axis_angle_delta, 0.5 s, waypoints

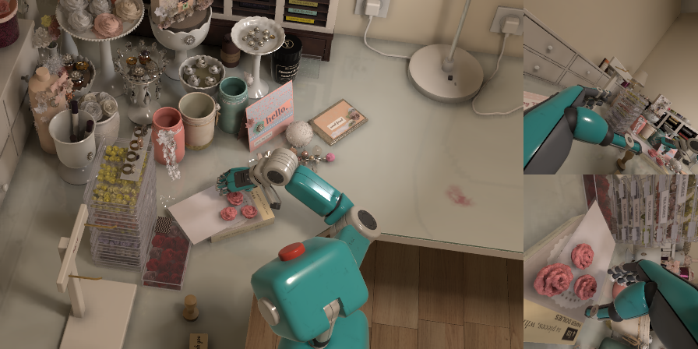R 260 -438 70, 13 -39 -91, 96 29 1, 51, tips 10 2 83, 14 62 84, 3 64 83, -8 63 80, -19 64 70. L 320 69 180, -18 -97 16, -97 15 -17, 63, tips 10 8 81, 14 -69 82, 3 -70 83, -8 -70 80, -19 -69 68. Camera 143 682 1603, 3 -61 -79, -99 -13 6

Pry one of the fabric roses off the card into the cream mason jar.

right position: 0.1 -0.1 -2.9; rotation: 0.89 -0.42 0.17 0.1; gripper: 5.3; thumb: 0.0 -0.3 -0.1; index: 0.0 0.1 -0.1; middle: 0.0 -0.1 0.0; ring: 0.0 0.0 0.0; little: 0.0 0.0 0.0
left position: 0.0 0.0 0.0
